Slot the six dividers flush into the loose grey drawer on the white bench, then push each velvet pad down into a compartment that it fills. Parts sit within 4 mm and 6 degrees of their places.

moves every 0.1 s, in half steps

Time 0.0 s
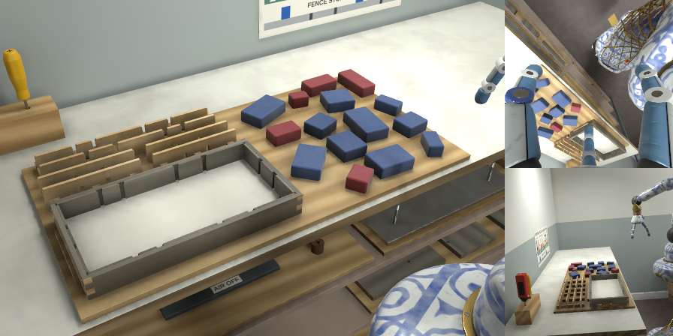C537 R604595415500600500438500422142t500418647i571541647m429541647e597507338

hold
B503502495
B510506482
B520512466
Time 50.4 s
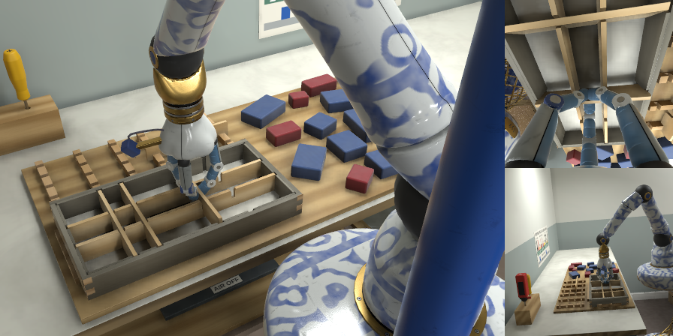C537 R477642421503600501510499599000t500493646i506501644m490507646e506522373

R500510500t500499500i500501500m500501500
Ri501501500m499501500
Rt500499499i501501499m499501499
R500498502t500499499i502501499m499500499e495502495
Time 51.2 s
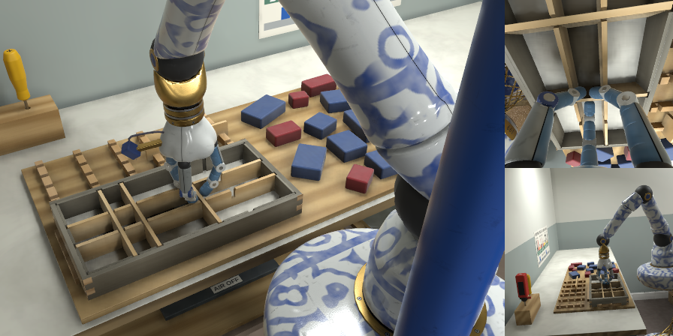C537 R477643421503600501510499599012t500486646i510504644m486509646e505523372

Ri506507503
R500498500t500497500i507508503
R500486500t500497501
R499472504500502500500t500494501i509509503m498501500
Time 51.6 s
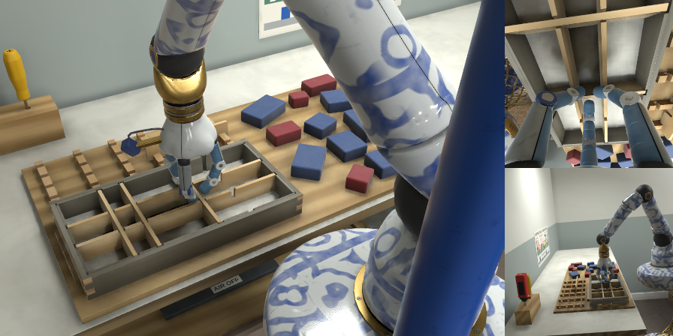C537 R477641421503600501510499599018t500484646i515510647m486508646e506522372

R497462516500508500500i508507502
R496458532500518500500t500498500i502500500
R492468547500536500500i498497499
R491482557500554500500t500501500i496495499
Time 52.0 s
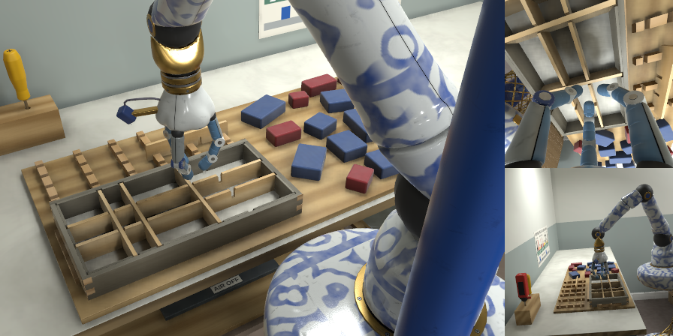C537 R476633429503600500531499595024t500481647i519512647m484509646e507522372

R489494563502562502500
R491498565502564502500
R491498564502566502500
R491500564502566502500
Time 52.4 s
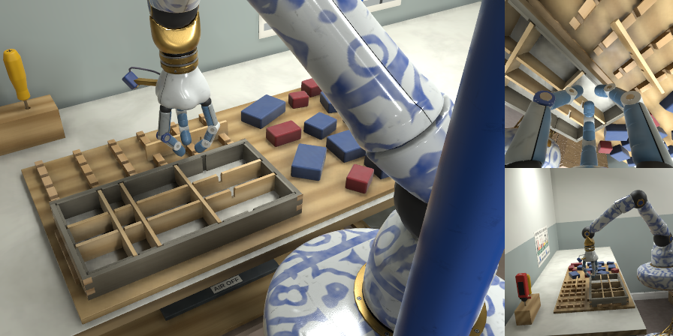C537 R473632443502600499573499568021t500481647i516509647m484510646e500529378

R491500564502566502500
R489502563502566502500
R489502563502566500500
R492504562502562500500e474548536
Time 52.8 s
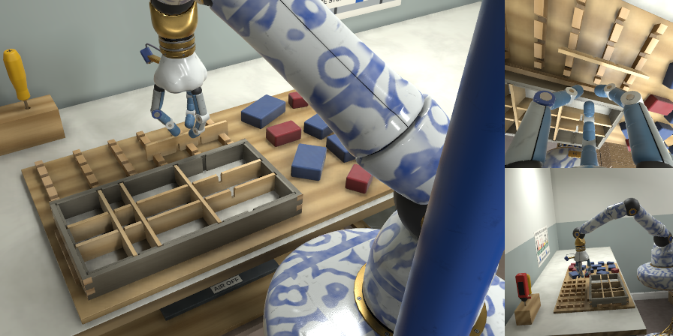C537 R470633457502600499597499524021t500481647i516509647m484510646e493538386

R492508562502552502500e480548539
R491512557502538502500
R494514542502520502500
R497514524
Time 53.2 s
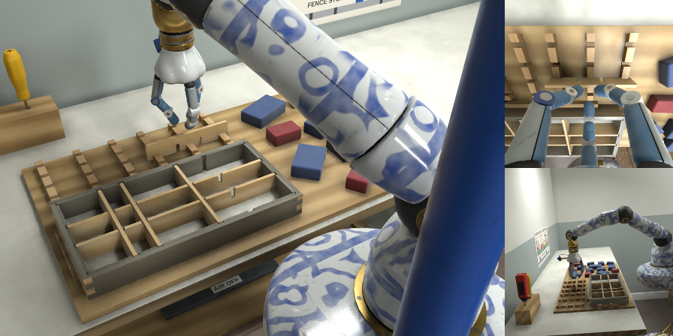C537 R469635468501600499600499500021t500481647i516509647m484510646e490548394

R498508510
R500502502500500500500
hold
hold
R502506500
